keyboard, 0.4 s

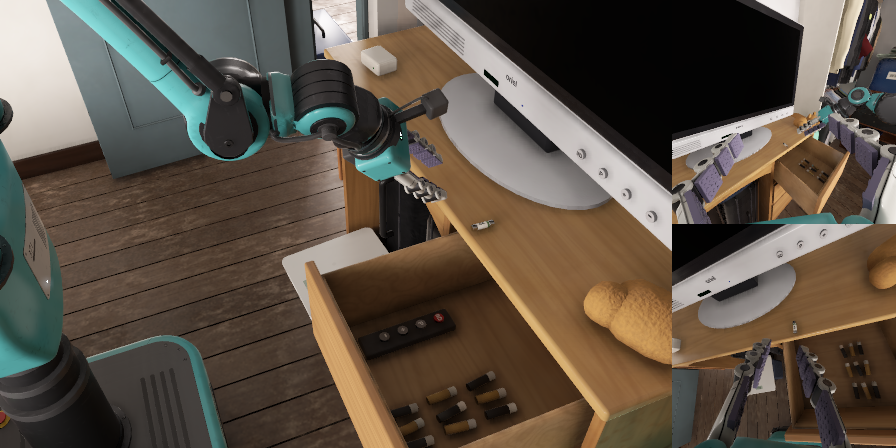R 98 559 690, 52 75 41, 3 46 -89, 40. L -141 366 930, 90 7 -44, -40 -30 -87, 116. Camera 1482, -4 68 73, 100 6 0

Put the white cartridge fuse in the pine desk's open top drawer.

R> d35 f54 w20 k17 q8 l9
